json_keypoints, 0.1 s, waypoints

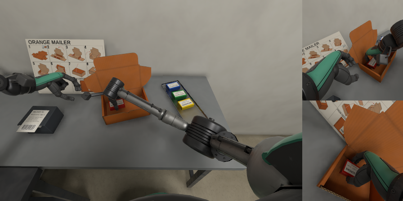R 566 29 906, 1 0 -100, 100 3 1, 44, tips 15 17 124, 24 76 125, 7 77 125, -10 43 56, -22 42 51. L 544 173 1040, 2 -39 -92, -87 45 -21, 32, tips 15 -23 125, 24 -70 125, 6 -71 125, -10 -40 66, -22 -39 59. Base. Head -16 46. Camera 91 -22 1415, 65 -19 -74, -27 -96 1
{"right": {"points": [565.0, 28.8, 1026.2, 534.4, 28.0, 905.9, 598.6, 30.2, 906.6], "thumb": [14.6, 17.4, 124.5], "index": [23.7, 76.3, 125.2], "middle": [7.1, 77.1, 125.5], "ring": [-10.4, 43.2, 56.0], "little": [-22.0, 41.7, 50.8]}, "left": {"points": [541.3, 220.3, 1150.5, 521.3, 184.8, 1034.6, 566.5, 161.5, 1045.7], "thumb": [15.2, -23.2, 124.5], "index": [23.8, -69.8, 124.9], "middle": [6.5, -70.6, 125.2], "ring": [-9.7, -40.2, 65.9], "little": [-21.6, -38.7, 59.4]}, "base": [0.0, 0.0, 0.000], "head": [-0.271, 0.797]}

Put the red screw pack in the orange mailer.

{"right": {"points": [564.0, 28.9, 1008.3, 541.0, 28.5, 888.0, 590.5, 30.1, 888.7], "thumb": [15.5, 38.3, 120.5], "index": [22.6, 66.9, 123.9], "middle": [6.7, 66.6, 123.1], "ring": [-10.5, 43.5, 55.8], "little": [-21.4, 41.3, 51.6]}, "left": {"points": [541.0, 220.2, 1150.7, 521.2, 185.2, 1034.7, 566.5, 161.7, 1045.8], "thumb": [14.4, -23.2, 124.0], "index": [23.7, -69.9, 124.9], "middle": [6.0, -70.8, 125.3], "ring": [-9.8, -40.1, 65.7], "little": [-21.2, -39.2, 59.1]}, "base": [0.3, -0.1, 0.000], "head": [-0.266, 0.797]}
